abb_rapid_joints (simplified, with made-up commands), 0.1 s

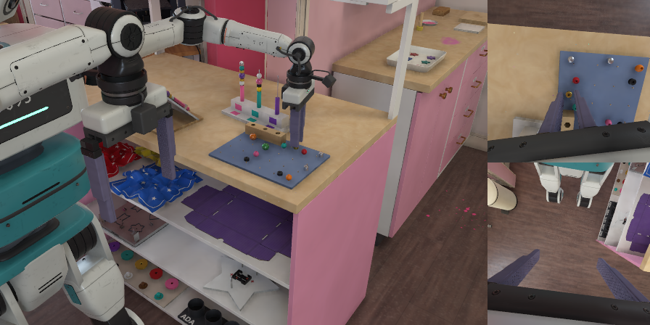R joints 113 7 -87 93 -67 94 -93, 371 37 235, 0 0 -100, 0 100 0, 128. L joints 58 91 -67 75 -87 81 -8, 345 653 36, 0 0 -100, 14 -99 0, 24. Torso joints 378. Base. Camera 853 -380 665, -47 71 -52, 84 55 -1
T_ROB_R: MoveAbsJ [112.8,7.2,-87.2,92.6,-67.1,94.3,-93.2], v10, fine, tool0;
T_ROB_R: g_MoveTo 128.0;
T_ROB_L: MoveAbsJ [57.7,91.0,-67.4,74.9,-86.8,80.6,-8.2], v10, fine, tool0;
T_ROB_L: g_MoveTo 23.8;
Set_torso [378.0];
Set_base [0.0,0.0,0.0];

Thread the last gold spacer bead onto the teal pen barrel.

T_ROB_L: MoveAbsJ [56.5,90.7,-68.3,74.7,-86.3,78.6,-8.3], v100, fine, tool0;
